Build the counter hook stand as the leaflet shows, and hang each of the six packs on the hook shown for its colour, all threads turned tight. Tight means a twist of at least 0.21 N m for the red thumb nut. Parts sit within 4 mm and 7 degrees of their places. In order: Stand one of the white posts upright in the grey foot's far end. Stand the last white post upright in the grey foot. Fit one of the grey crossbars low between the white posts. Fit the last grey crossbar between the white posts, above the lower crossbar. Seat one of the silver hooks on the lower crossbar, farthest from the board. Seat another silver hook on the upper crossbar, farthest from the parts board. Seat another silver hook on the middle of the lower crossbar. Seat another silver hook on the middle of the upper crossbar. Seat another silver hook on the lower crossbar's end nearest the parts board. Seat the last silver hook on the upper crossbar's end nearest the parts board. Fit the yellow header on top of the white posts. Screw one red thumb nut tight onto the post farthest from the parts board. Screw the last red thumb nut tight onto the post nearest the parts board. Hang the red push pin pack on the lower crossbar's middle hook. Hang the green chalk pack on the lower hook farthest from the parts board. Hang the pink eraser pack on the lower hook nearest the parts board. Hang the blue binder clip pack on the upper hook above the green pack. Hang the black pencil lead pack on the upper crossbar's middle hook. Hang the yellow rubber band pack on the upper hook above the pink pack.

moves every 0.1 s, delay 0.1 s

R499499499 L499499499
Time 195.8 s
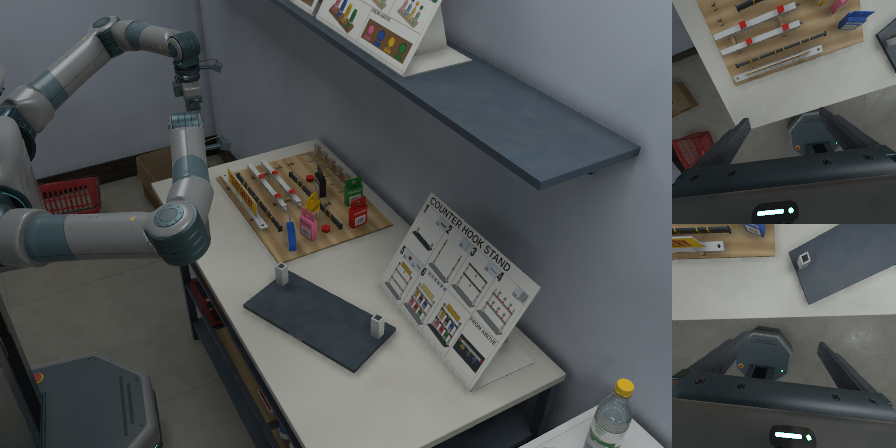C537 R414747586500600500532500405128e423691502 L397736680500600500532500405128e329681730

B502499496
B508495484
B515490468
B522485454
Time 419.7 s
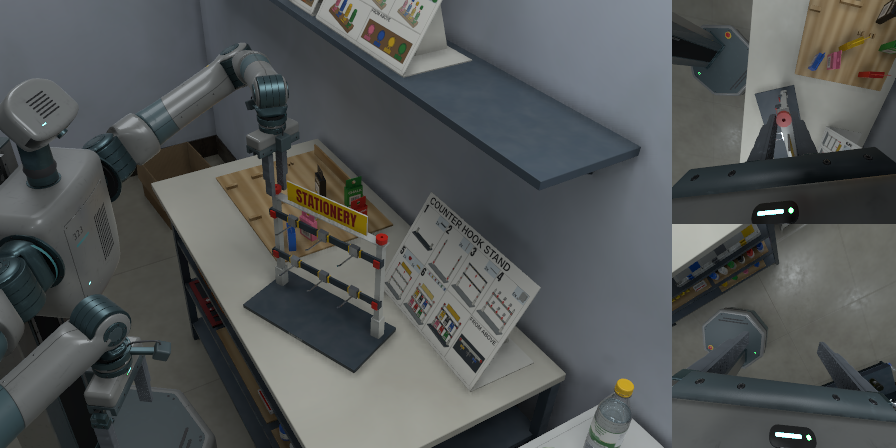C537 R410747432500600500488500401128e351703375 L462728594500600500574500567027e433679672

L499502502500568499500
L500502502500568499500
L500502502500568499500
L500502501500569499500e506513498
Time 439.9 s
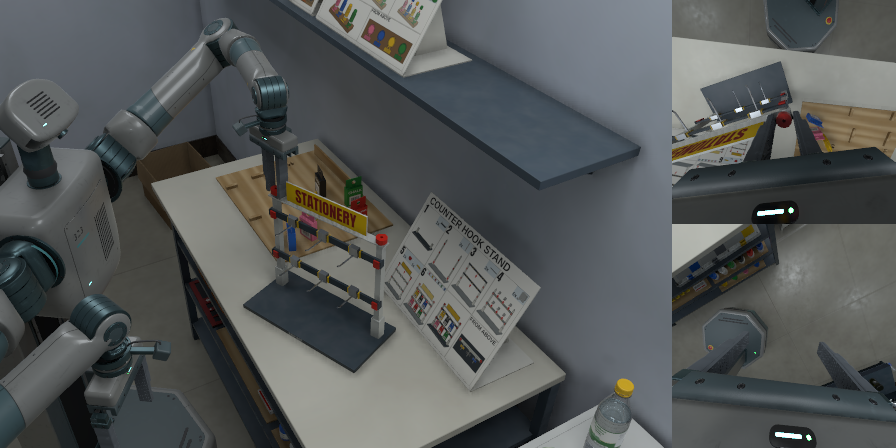C537 R410747432500600500488500401128e352704375 L462729594500600500425500566034e425662671

L499499501500438500500
L499499501500460500500
L499499501
hold
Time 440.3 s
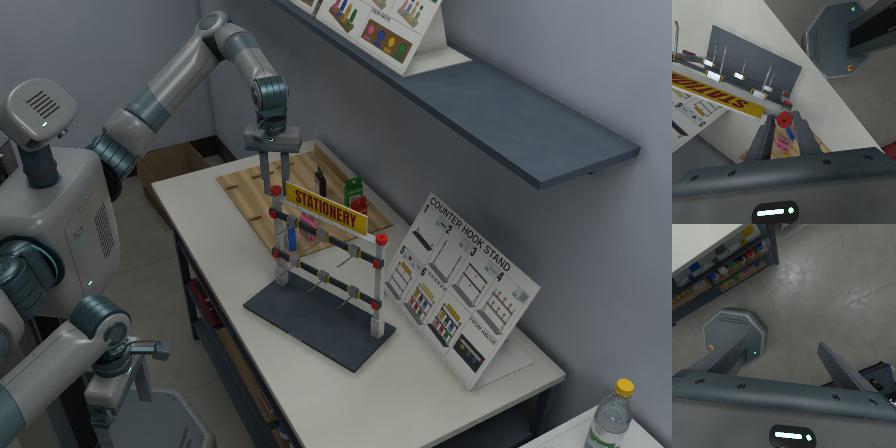C537 R410747432500600500488500401128e352703375 L462729594500600500400500508034e422657669

L499500501500499500480
hold
hold
hold
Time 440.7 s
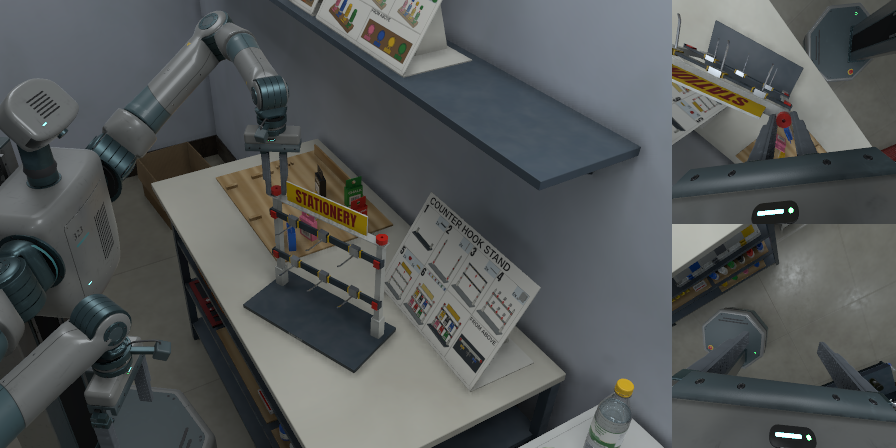C537 R410747432500600500488500401128e352703375 L462729594500600500400500505026e422657669

L499499501500510500500
L499499501500532500500e504506500
L499500501500552500500
L499500500500565500500
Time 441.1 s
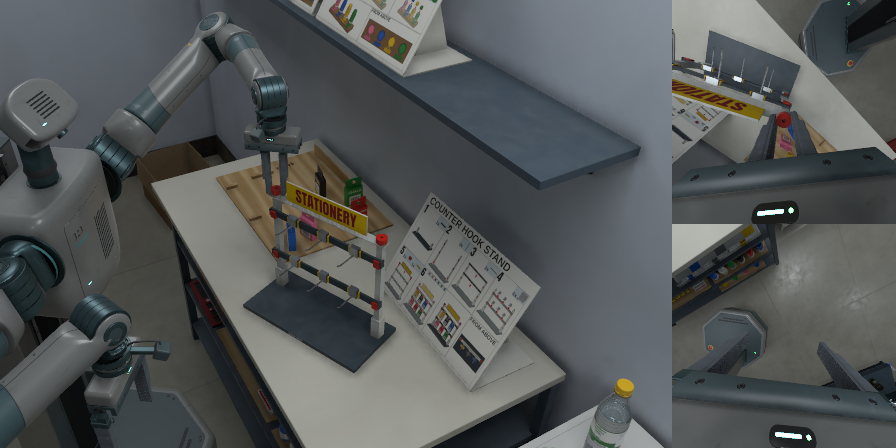C537 R410747432500600500488500401128e351704375 L462729594500600500403500525026e423658670

L499499500500570499500e509515502
L499499501500571499500
L499500501500572499500
L499500501500572499500e508515502
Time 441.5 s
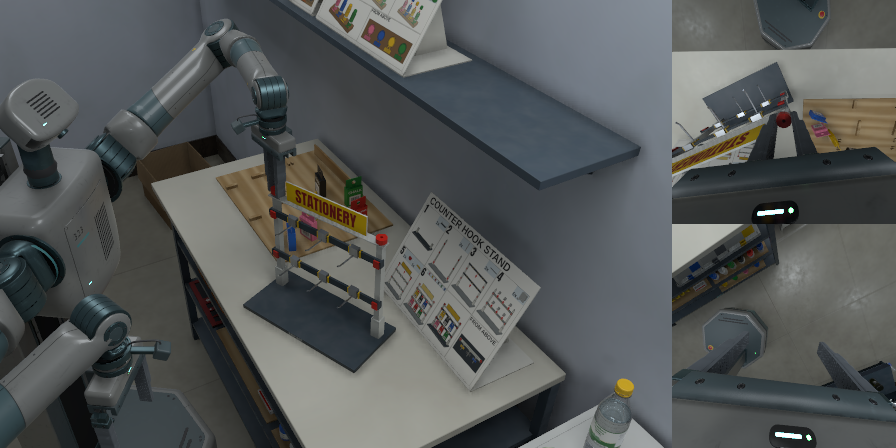C537 R410747432500600500488500401128e352704375 L462729594500600500449500586026e425663671

L499500501500572500500
L499499501500572500500
L499499501500572500500e508515501
L499499501500572499500
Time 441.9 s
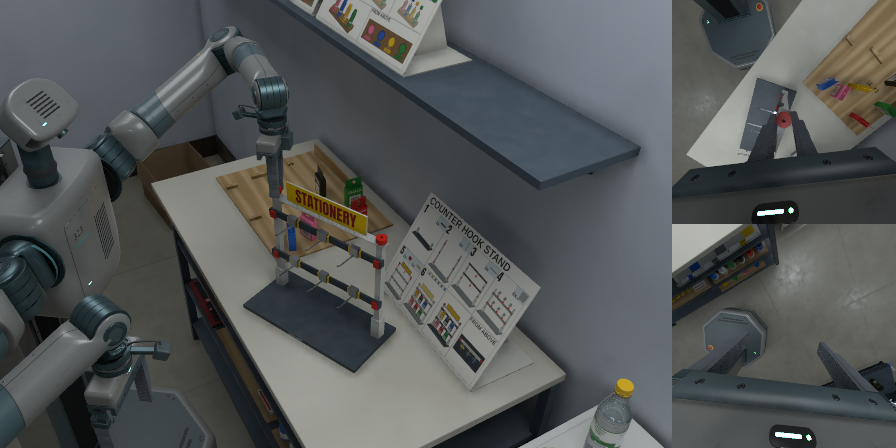C537 R410747432500600500488500401128e351703375 L462729594500600500529500596026e428668672

L499500501500571499500
L499500501500571499500e507512499
L499500501500572499500
L499500502500572499500
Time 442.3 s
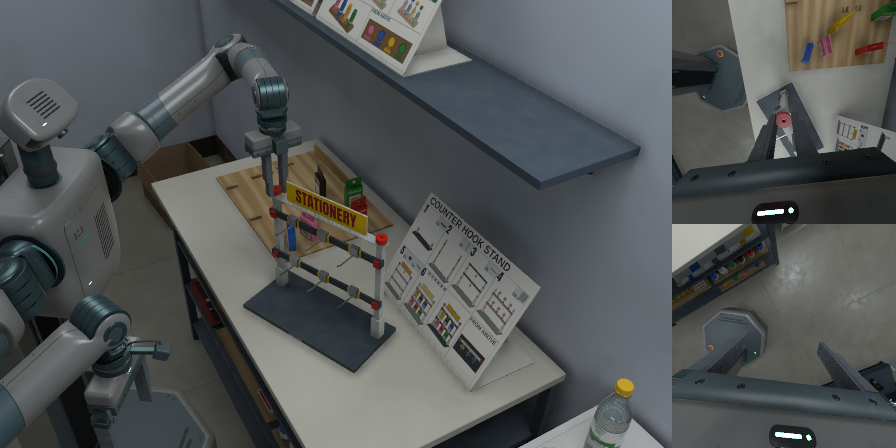C537 R410747432500600500488500401128e351703375 L462729594500600500590501544026e430673672

L499499502500572499500e506513500
L499500501500572499500
L499500501500572499500e506511499
L499500501500572499500
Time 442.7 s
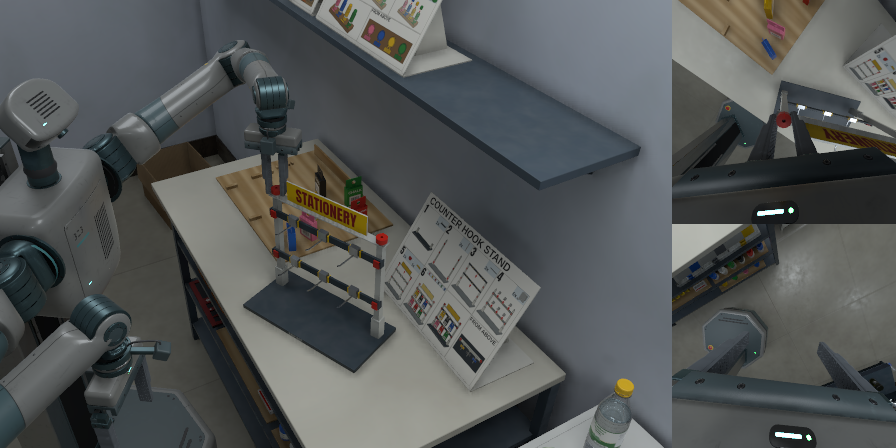C537 R410747432500600500488500401128e351703375 L462729594500600500593500464026e432677672

L500500501500572499500
L500500501500572499500e506512498
L500500500500572499500
L500500500500571499500
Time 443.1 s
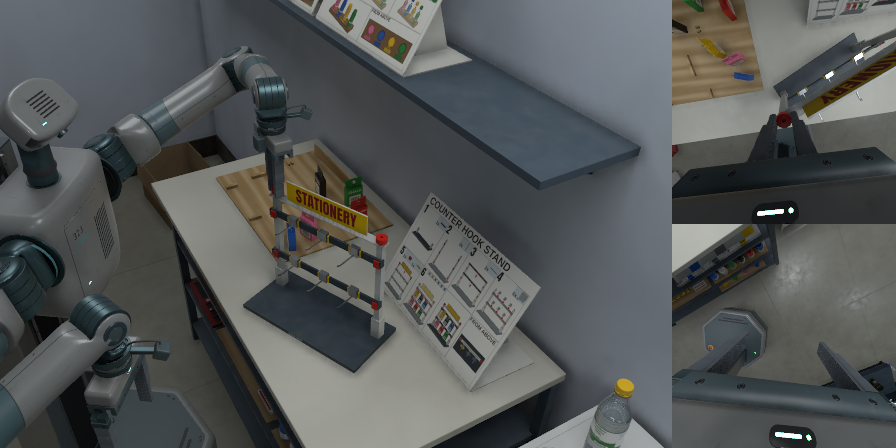C537 R410747432500600500488500401128e351703375 L462729594500600500537500407026e434681672

L499500500500571500500e506511498
L499500501500572500500
L499500500500572500500
L499500500500572500500e506512497
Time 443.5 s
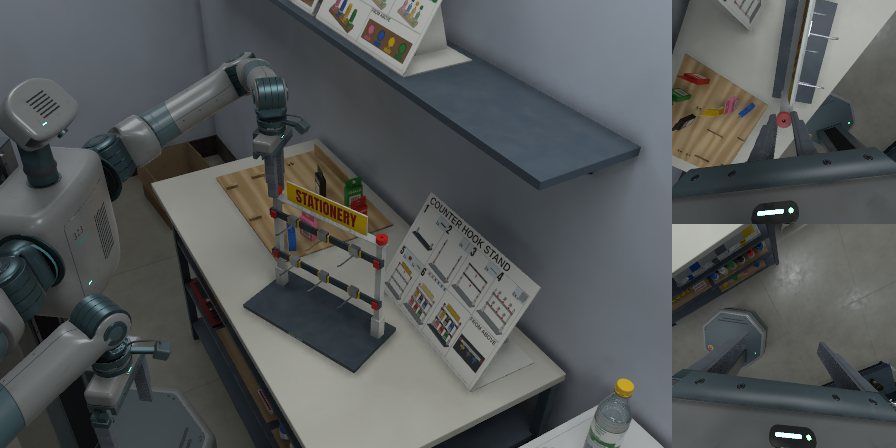C537 R410747432500600500488500401128e351703375 L462729594500600500457500410026e436685671

L500500500500561500500
L500499501500540500500
hold
hold
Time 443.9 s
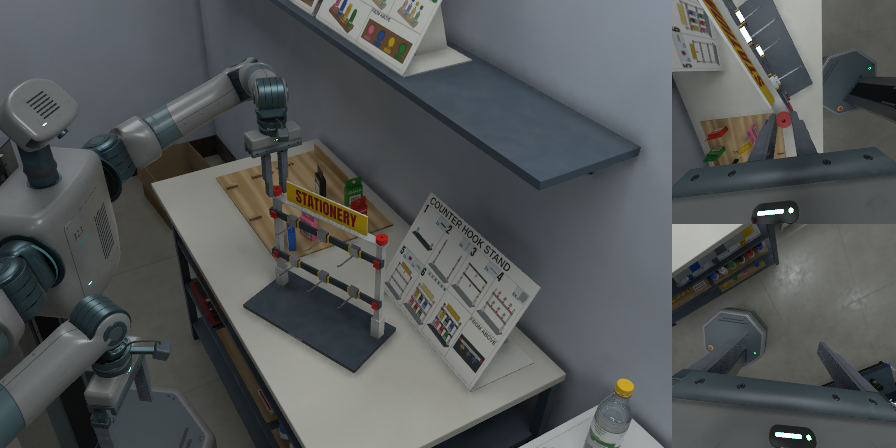C537 R410747432500600500488500401128e352704375 L462729594500600500412500452026e437688671

hold
L499499500
L499499500500500499510
L499499500500500499508
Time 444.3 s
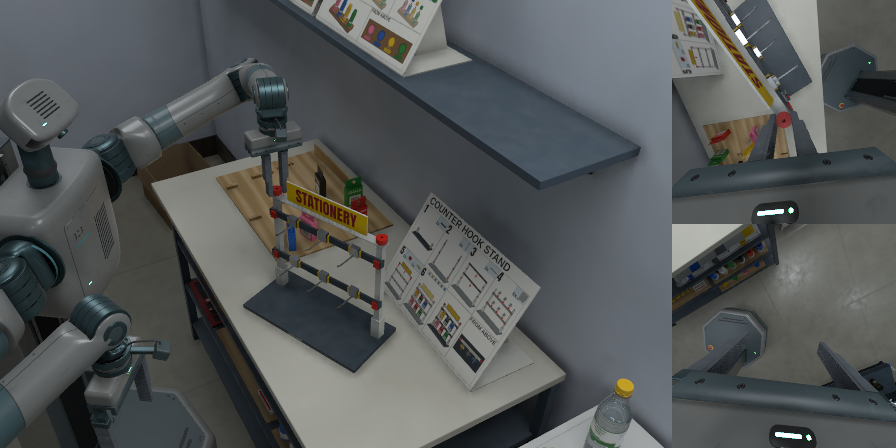C537 R410747432500600500488500401128e352704375 L462729594500600500411500454029e437689671

L499500501500498500500
L499500501500480500500
L499500501500457500500e497492501
L499499501500440500500
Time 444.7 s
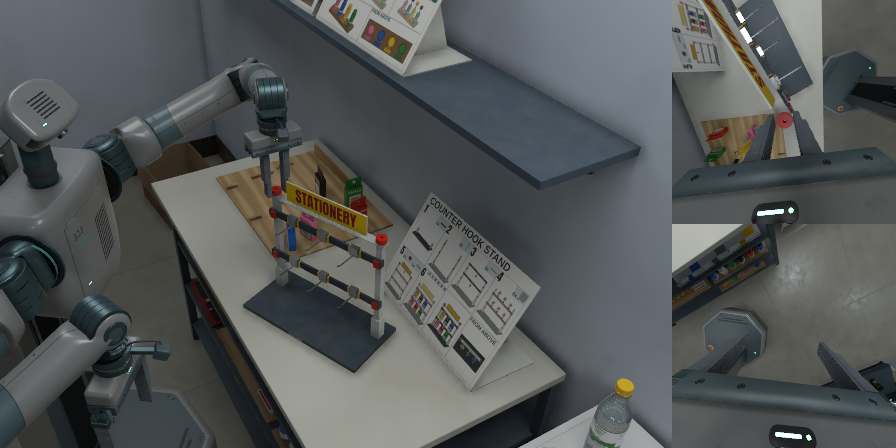C537 R410747432500600500488500401128e351704375 L462729594500600500417500445034e437688671

L499499501500432500500
L499499500500429500500e495488502
L499499501500428500500
L499499501500428500500
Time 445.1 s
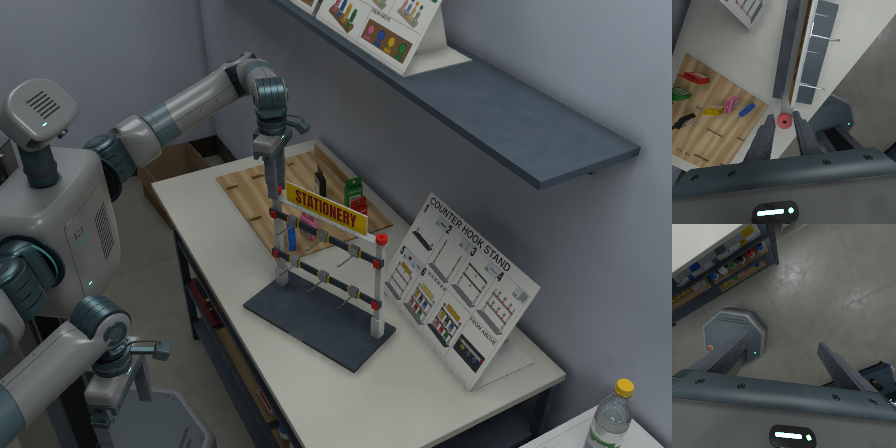C537 R410747432500600500488500401128e351704375 L462729594500600500478500402034e436685671

L498499501499428500500e495488500
L498499501499429500500
L499499500499429500500
L499499500500428500500e495487500
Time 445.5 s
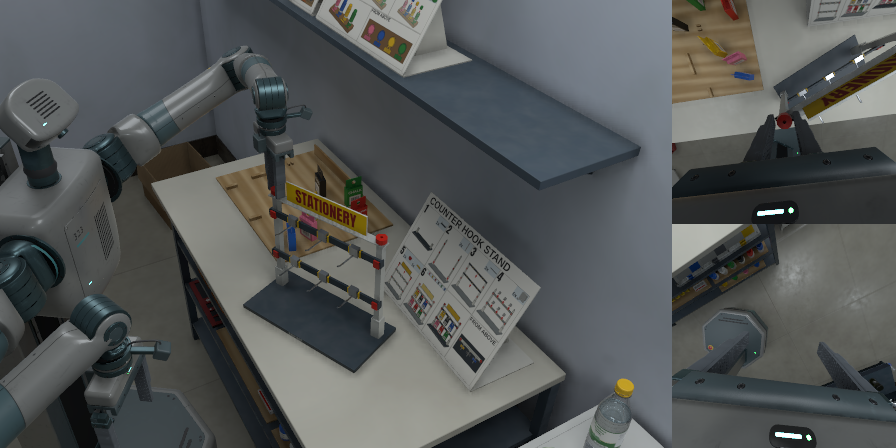C537 R410747432500600500488500401128e351703375 L462729594500600500557500418034e434681672

L499500501500428500500
L499499500500428500500
L499499501500428500500e494487500
L499499501500428500500
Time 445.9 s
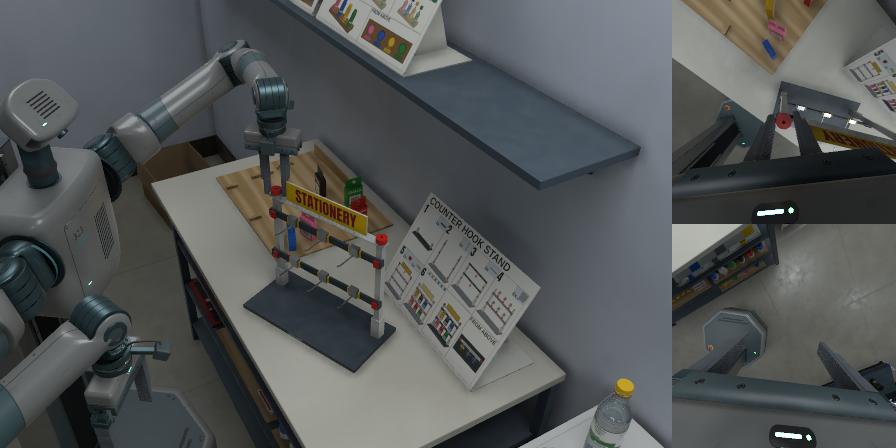C537 R410747432500600500488500401128e351703375 L462729594500600500599500486034e432677672

L499499501500428500500
L499499501500429499500e494487499
L499499500500429499500
L499499501500429499500e493485499
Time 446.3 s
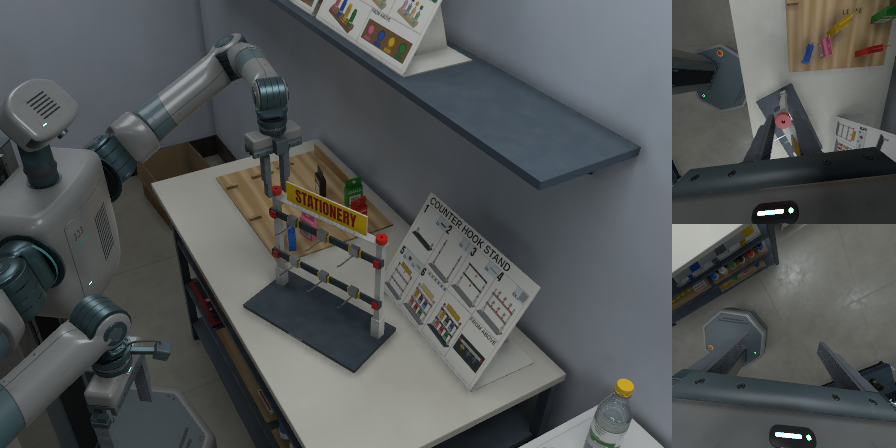C537 R410747432500600500488500401128e352704375 L462729594500600500578500563034e430672672

L499499500499428500500
L499499501499428500500
L499500501500428500500e494485497
L499500501500428500500
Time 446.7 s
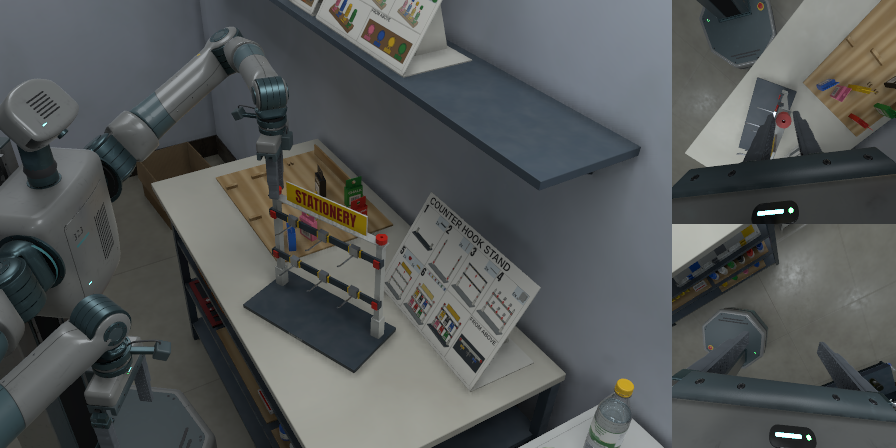C537 R410747432500600500488500401128e352704375 L462729594500600500507500600034e428668672

L499499501500428500500
L499499501500428500500e493483496
L499499500500428500500
L499499501500429500500
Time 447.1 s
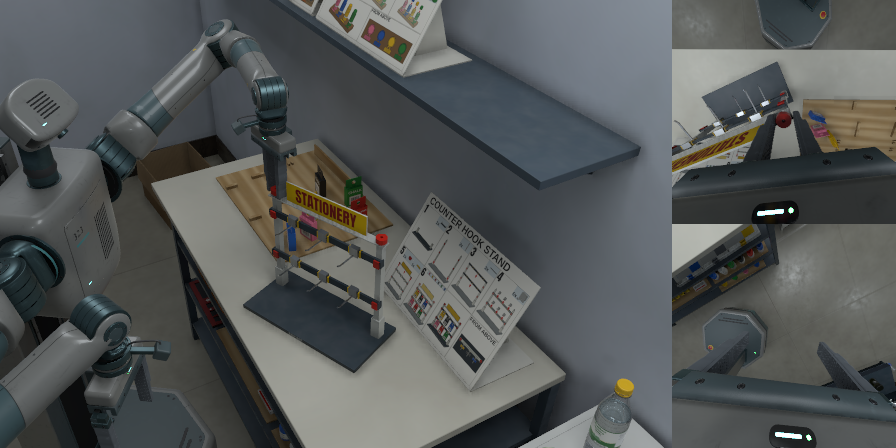C537 R410747432500600500488500401128e352704375 L462729594500600500431500573034e425663671

L499499501500431500500e493483494
L499499501500449500500
L499499500500471500500
hold
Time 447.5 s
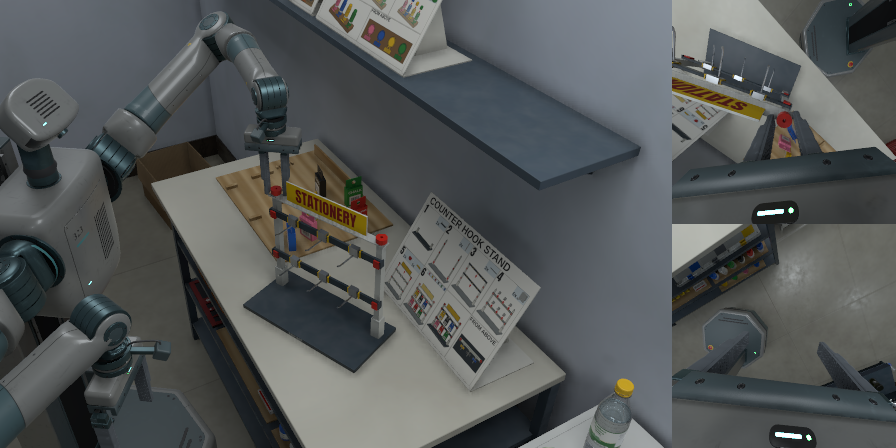C537 R410747432500600500488500401128e351703375 L462729594500600500401500511034e423657669

L499499501500497500466
hold
hold
hold
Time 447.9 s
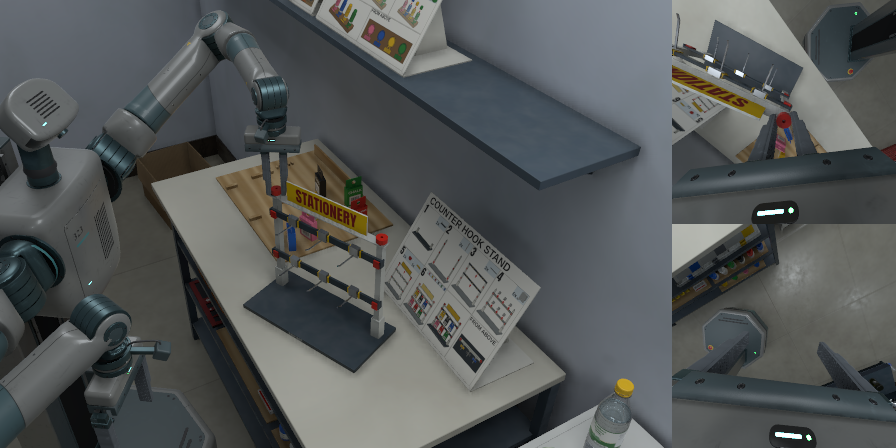C537 R410747432500600500488500401128e351703375 L462729594500600500400500505026e422657669

L499499501500502500500
L499499501500520500500
L499499501500542500500
L499499501500559500500e508514503
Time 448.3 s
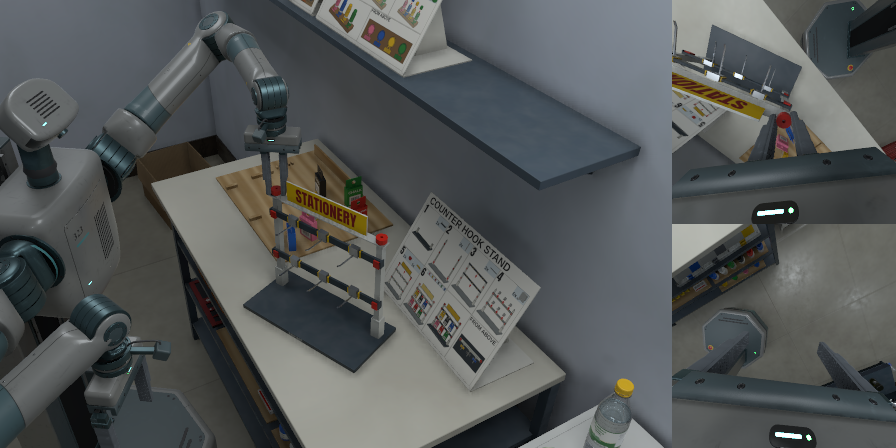C537 R410747432500600500488500401128e351703375 L462729594500600500403500524026e423658670

L499499501500567499500
L499499500500569499500
L499499500500570499500e508516503
L499499501500570500500
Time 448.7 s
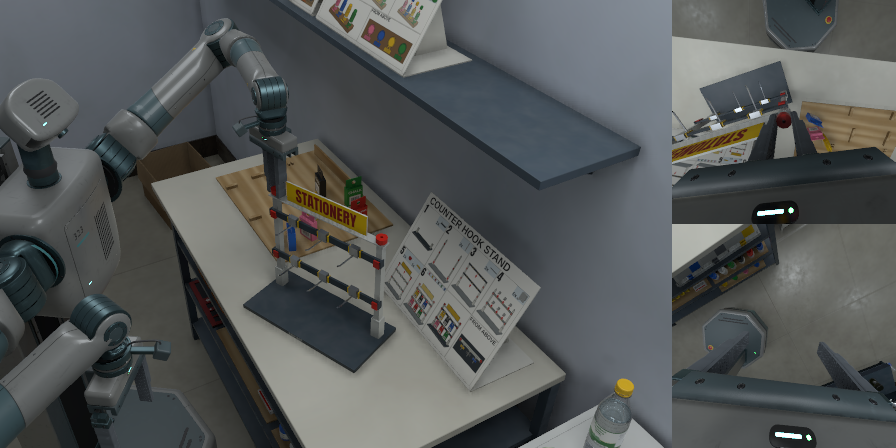C537 R410747432500600500488500401128e351703375 L462729594500600500439500580026e425662671

L499499501500571500500
L499499501500571500500e507514502
L499499501500571500500
L499499501500570500500
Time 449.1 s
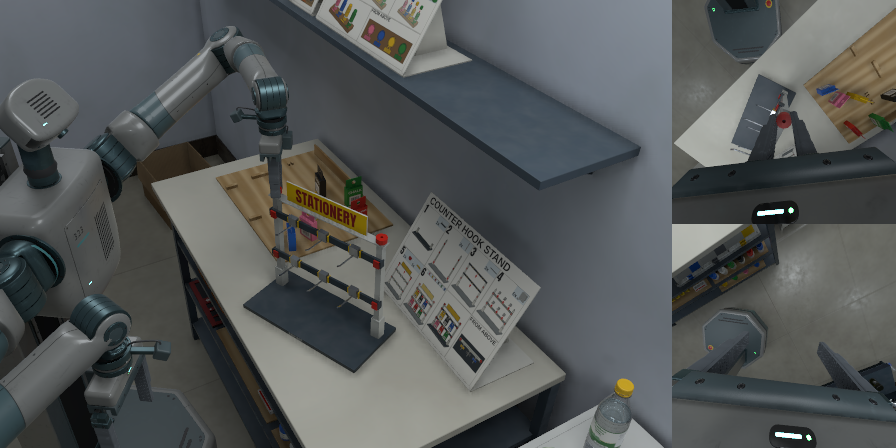C537 R410747432500600500488500401128e351704375 L462729594500600500516500599026e428667671

L499499501500570500500e507513501
L499499501500570500500
L499499501500570500500
L499499501500571500500e506512500
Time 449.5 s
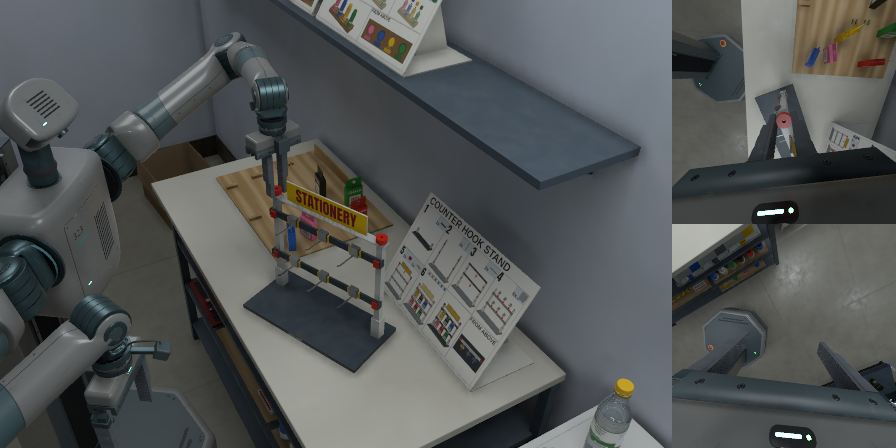C537 R410747432500600500488500401128e351703375 L462729594500600500582500557026e430672672

L499499501500571500500
L499499501500571499500
L499499501500570499500e506511499
L499499501500570499500
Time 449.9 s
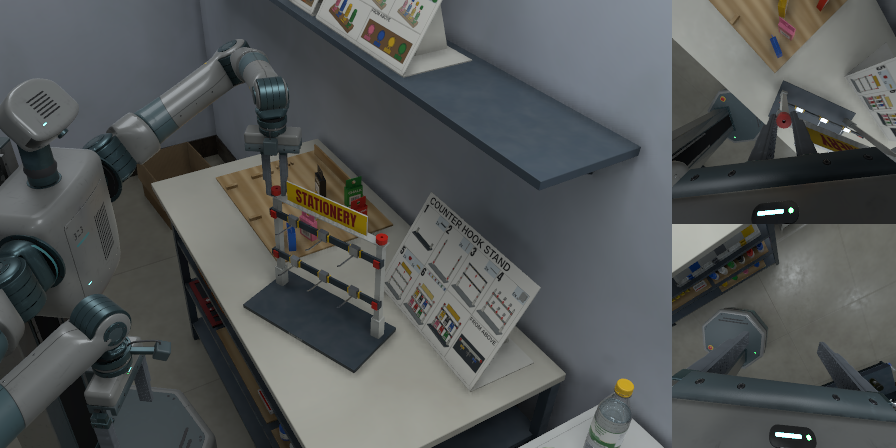C537 R410747432500600500488500401128e351703375 L462729594500600500598500480025e432676672

L499499500500570499500
L499499500500571499500e507512497
L499499501500571499500
L499499501500571499500
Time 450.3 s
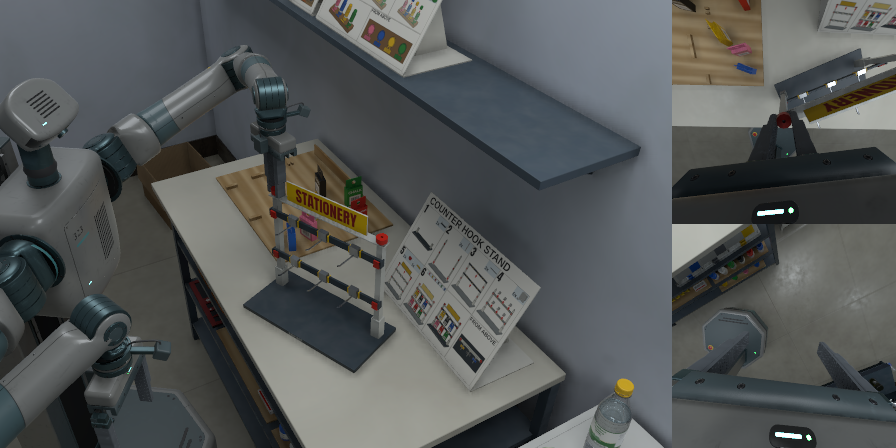C537 R410747432500600500488500401128e351703375 L462729594500600500545500411025e434681672

L499499501500568499500e505510498
L499499500500551500500
L499499500500530500500
hold
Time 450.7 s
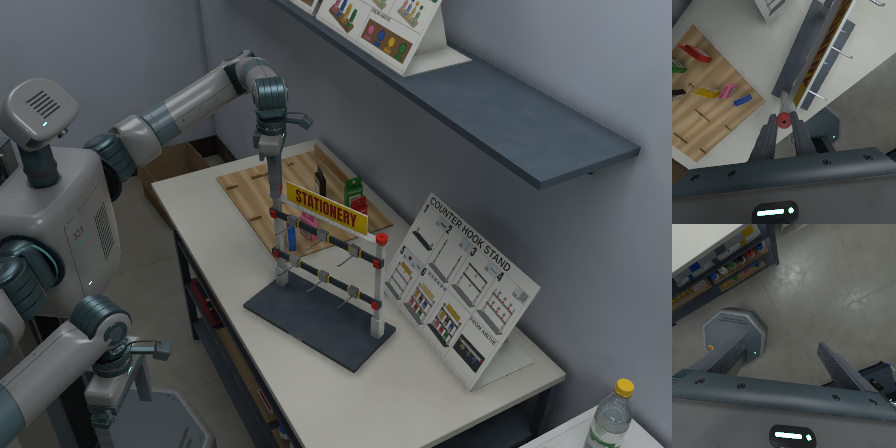C537 R410747432500600500488500401128e351703375 L462729594500600500489500401025e435684672

hold
hold
hold
L499499501500502500510
L499499501500502500509
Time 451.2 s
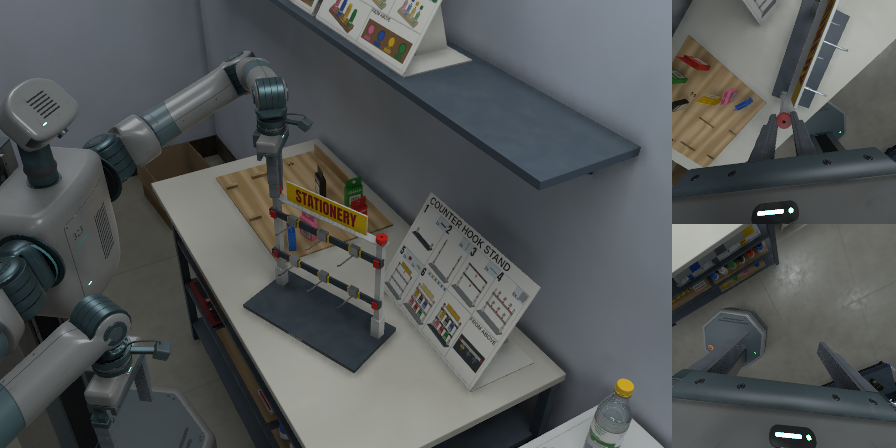C537 R410747432500600500488500401128e351703375 L462729594500600500483500401025e435684672

hold
hold
L499495501
L499486501
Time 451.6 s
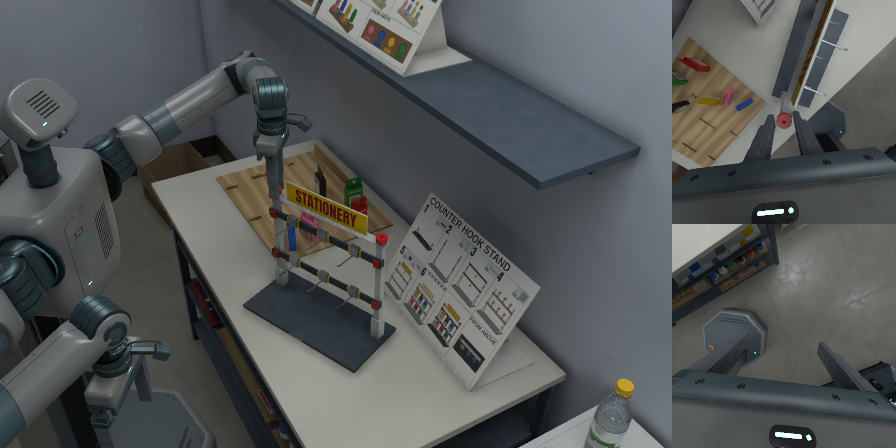C537 R410747432500600500488500401128e351703375 L462729594500600500482500402034e435684672

L497476505501498500500e496485499
L492468516502494501500e485474505
L489468527503489501500e475468512
L488475536504483502500e471473516
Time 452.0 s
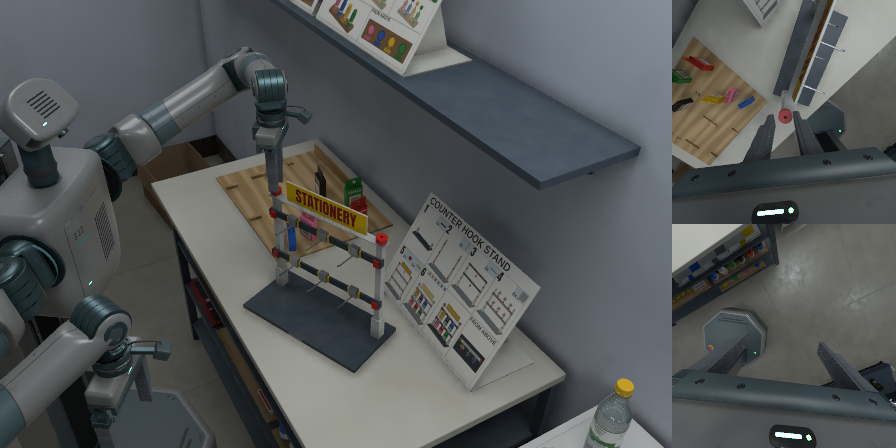C537 R410747432500600500488500401128e351703375 L462723595500600501484501401034e434680672

L490485539505480503504e473480516
L494495540506477503500e476487515
L500502539507477503505e480489512
L504507538507476502500e482491510
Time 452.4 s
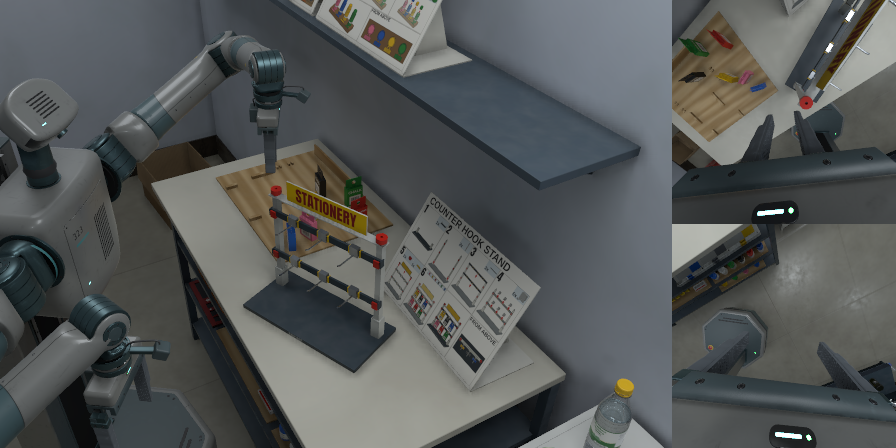C537 R410747432500600500488500401128e351704375 L459717607496600505505505400038e424672677

L508511536507476502504e487493507
L512514534508476501500e493497504
L516516531508477501503e498497500
L519518528508477500500e501494496
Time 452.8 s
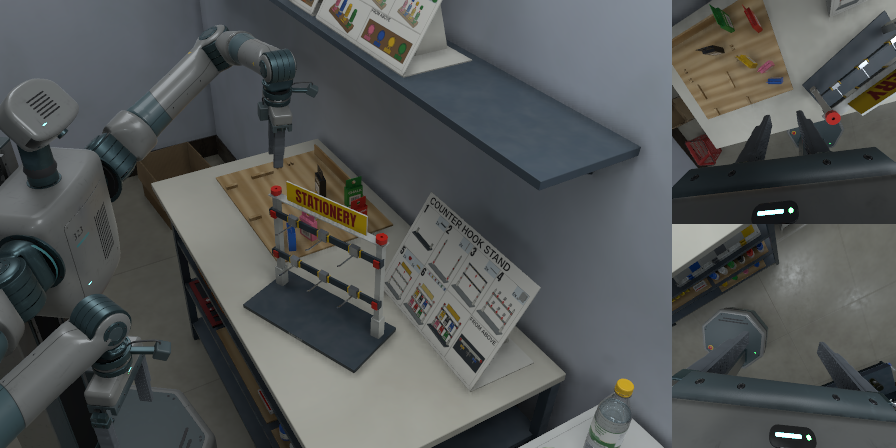C537 R410747432500600500488500401128e352704375 L461720619491599511531513406047e419670680

L521519525509477500503e505494493
L522520524509477499500e509498492
L523520522509477499503e513501490
L524521521509477499500e515502489
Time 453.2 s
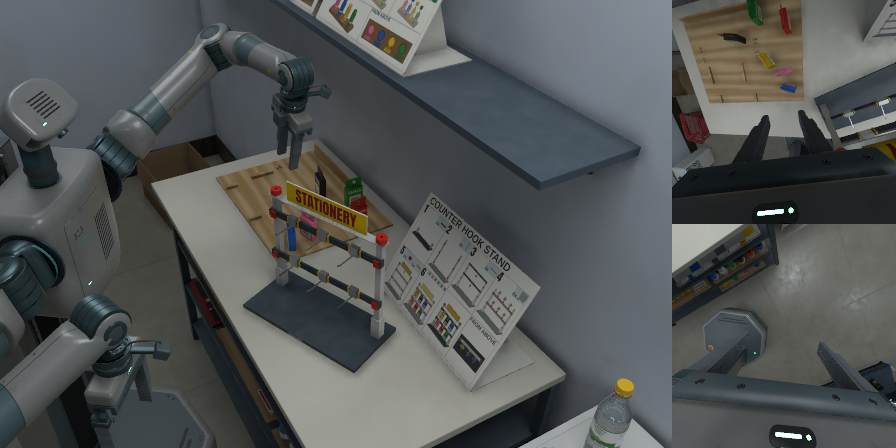C537 R410747432500600500488500401128e352704375 L468727628486597518555522419053e420668679

L525521519510478498500
L525521518510478498500
L525521518510478497505
L525520518510478497500
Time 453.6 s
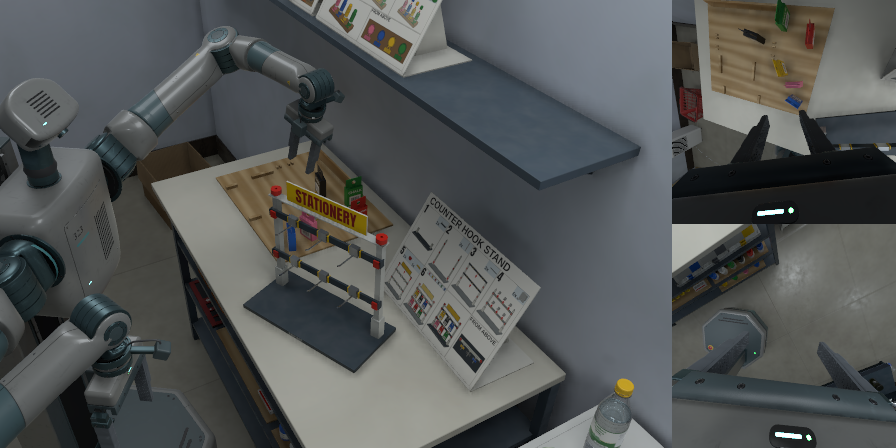C537 R410747432500600500488500401128e351703375 L476734635482595524574529439056e425669675

L526521517511478497503
L526521517511478496500
L526521516511478496500
L526520517511479495500
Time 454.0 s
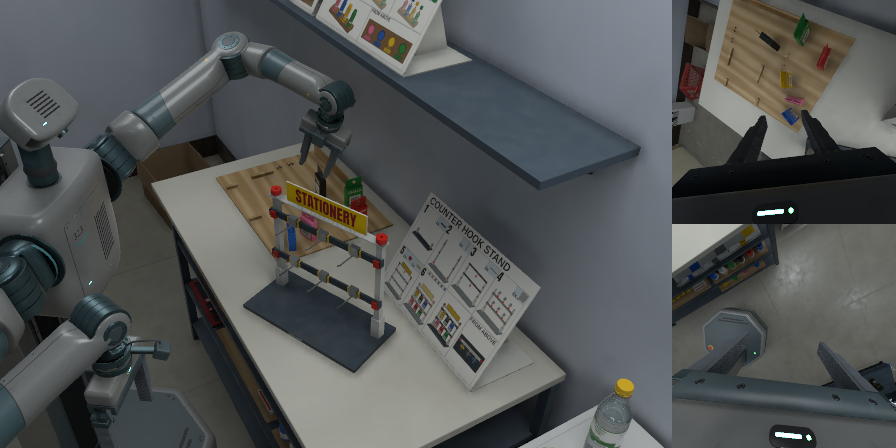C537 R410747432500600500488500401128e351703375 L486742641476592530588533467064e433672668

L525520517512479495505e523507476
L525520517512479495500e523508475
L525521517512479495503
L525521517512480494500
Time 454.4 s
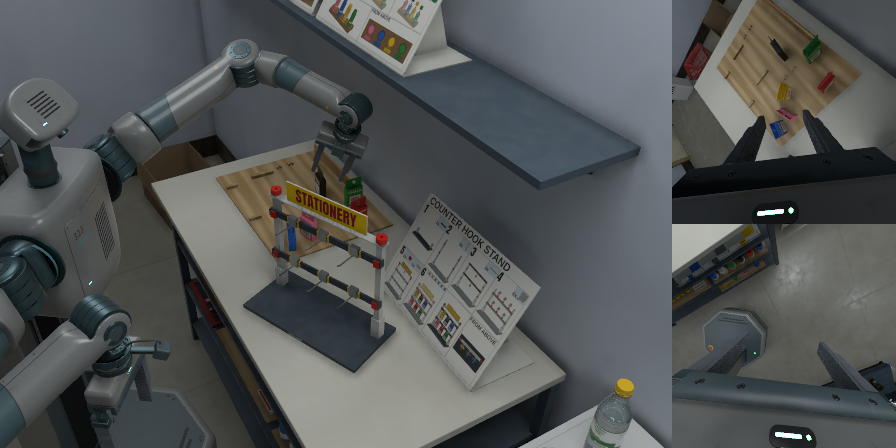C537 R410747432500600500488500401128e351704375 L494748646473589535594532491069e439674663

L525522518513480494503
L524521519513481494500
L523521519513481494500
L522522519514481493500
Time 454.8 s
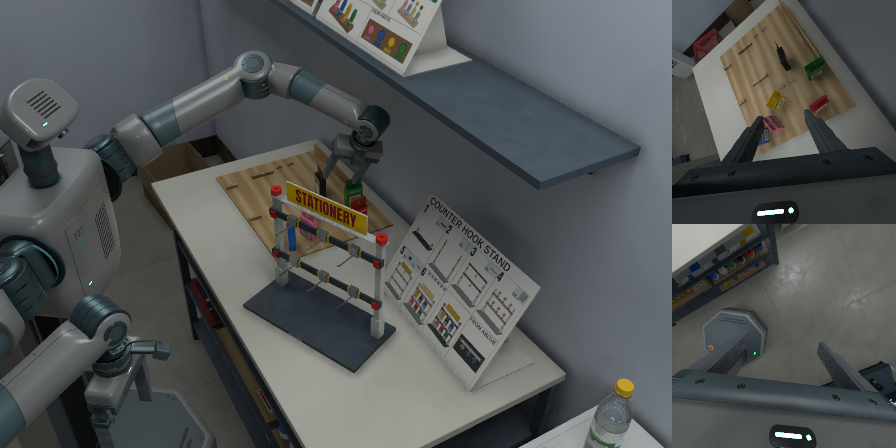C537 R410747432500600500488500401128e351704375 L504756652468585542594525521075e448681653

L521523520514481492500
L520524520514481492500
L518526520514482492500e520537474
L515530520513483493500
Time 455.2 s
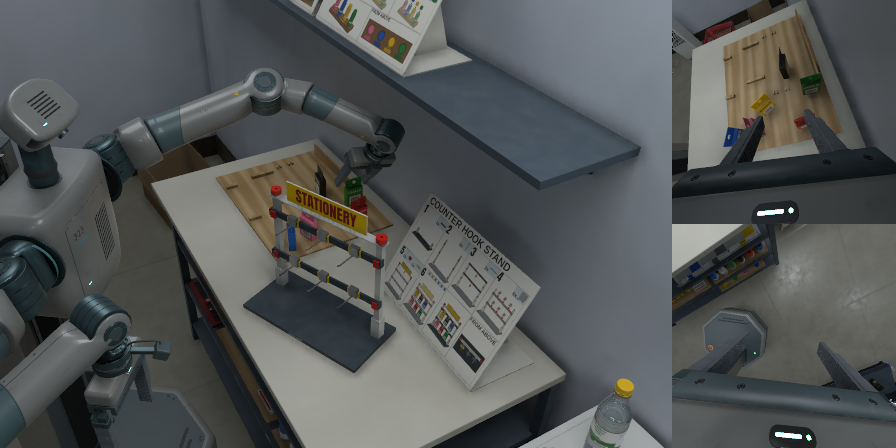C537 R410747432500600500488500401128e351704375 L510763658465581546589514542075e453687646

L511532517511486494500
L507529512508491495500
L503522507
hold
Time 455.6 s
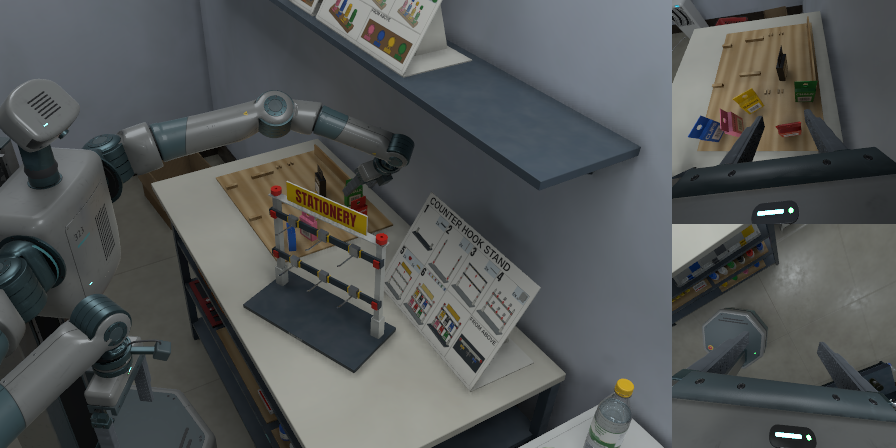C537 R410747432500600500488500401128e351704375 L515773663461578550581502559075e458699639

L499505502
hold
L499500501500500500500
hold
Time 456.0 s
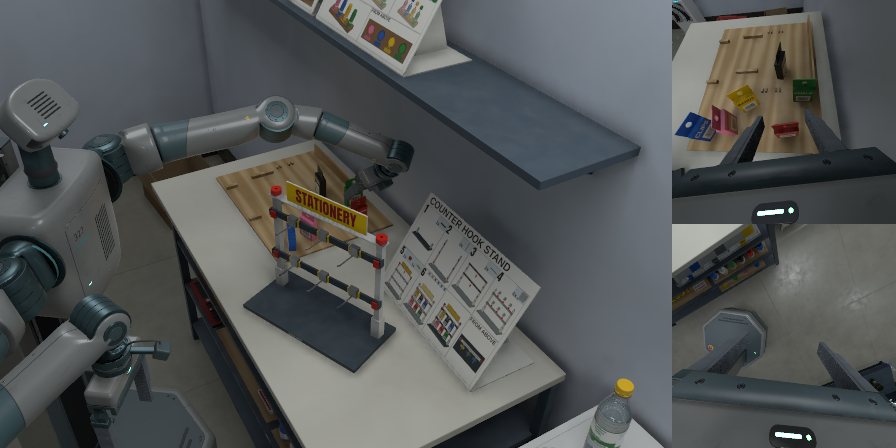C537 R410747432500600500488500401128e351704375 L515777664462577551580500559075e459701639

hold
hold
L498506500
L498513500
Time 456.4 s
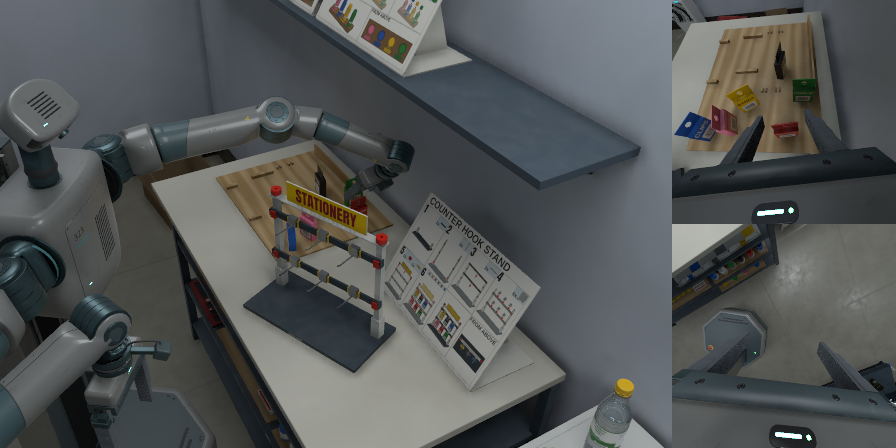C537 R410747432500600500488500401128e351704375 L515777664462577551580500560075e459701638

L498522500
L498527500
L498531500
L498532500e503530493
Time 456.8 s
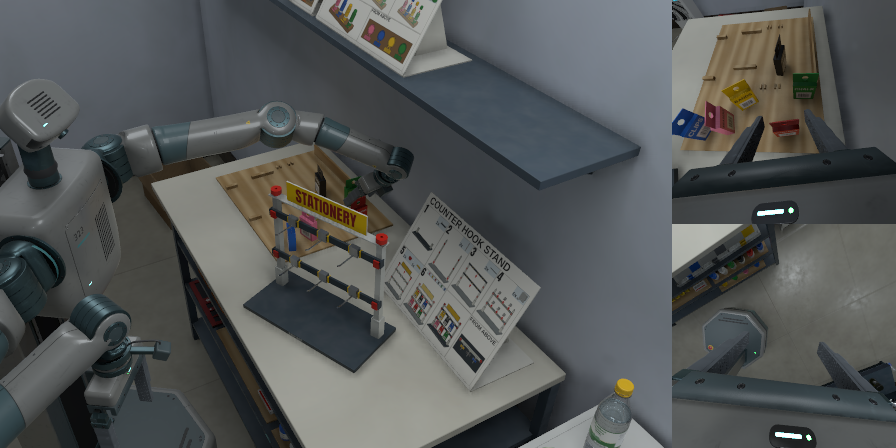C537 R410747432500600500488500401128e351704375 L515783664462577551580500560075e459705637

L498529501
L498525501
L499516501
hold
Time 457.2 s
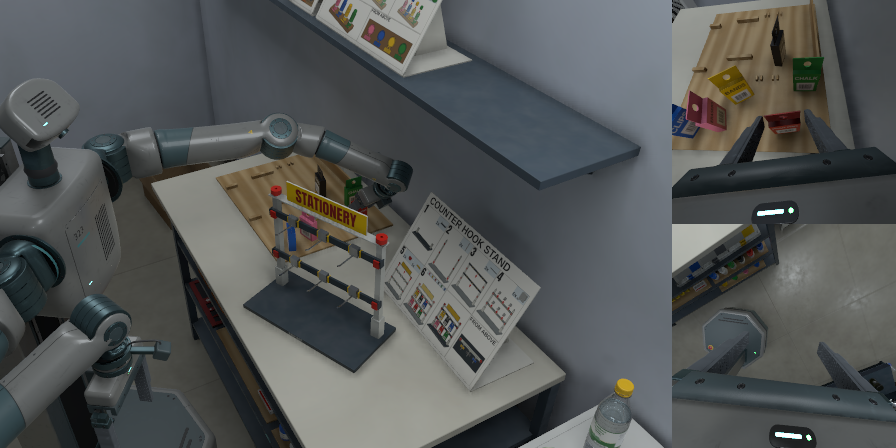C537 R410747432500600500488500401128e351703375 L515793664462577551580500560075e460713636

hold
L499499500500500499497
hold
L498499500500500500497
